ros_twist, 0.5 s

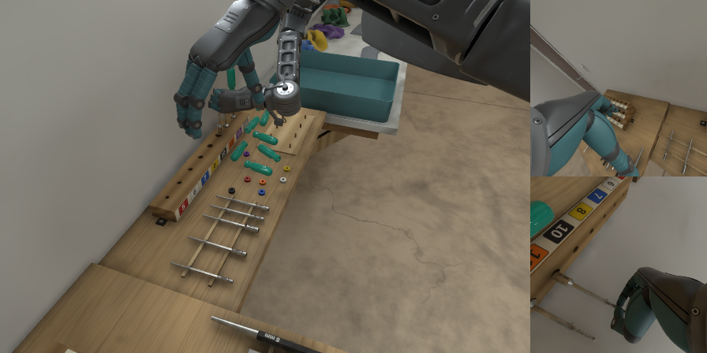R 277 -458 175, 2 -99 -13, 100 2 1, 0, tips 18 37 106, 19 53 108, 7 45 63, -10 43 55. L 514 -7 422, 0 0 -100, -100 0 0, 96, tips 15 12 123, 21 -106 124, 4 -106 125, -13 -107 122. Base. Camera 733 369 667, -46 -60 -65, -79 61 0

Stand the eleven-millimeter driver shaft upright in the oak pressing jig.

right_twist: {linear: {x: 0.009, y: -0.004, z: -0.014}, angular: {x: 0.00, y: 0.00, z: 0.00}}
right_gripper: {position: 0.000}
right_thumb: {thumb_x: 0.000, thumb_y: 0.000, thumb_z: 0.000}
right_index: {index_x: 0.000, index_y: 0.000, index_z: 0.000}
right_middle: {middle_x: 0.000, middle_y: 0.000, middle_z: 0.000}
right_ring: {ring_x: 0.000, ring_y: 0.000, ring_z: 0.000}
left_twist: {linear: {x: 0.000, y: 0.000, z: 0.000}, angular: {x: 0.00, y: 0.00, z: 0.00}}
left_gripper: {position: 0.096}
left_thumb: {thumb_x: 0.000, thumb_y: 0.000, thumb_z: 0.000}
left_index: {index_x: 0.000, index_y: 0.000, index_z: 0.000}
left_middle: {middle_x: 0.000, middle_y: 0.000, middle_z: 0.000}
left_ring: {ring_x: 0.000, ring_y: 0.000, ring_z: 0.000}
cmd_vel: {linear: {x: 0.000, y: 0.000}, angular: {z: 0.000}}
